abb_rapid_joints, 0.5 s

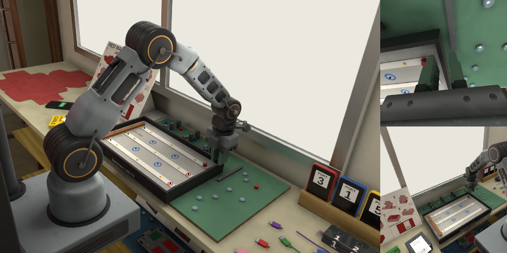R joints 10 34 101 0 45 -10, 521 -77 87, 0 0 -100, 1 -100 0, 20. Torso joints 538. Base. Camera -227 -667 698, 63 62 -47, 72 -69 6
MoveAbsJ [9.5,34.4,101.1,0.3,44.7,-10.3], vmax, fine, tool0;
g_MoveTo 20.1;
Set_torso [537.9];
Set_base [0.0,0.0,0.0];

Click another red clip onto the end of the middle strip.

MoveAbsJ [19.9,45.6,80.9,0.1,53.7,-20.5], vmax, fine, tool0;
Set_base [-0.1,0.0,0.0];
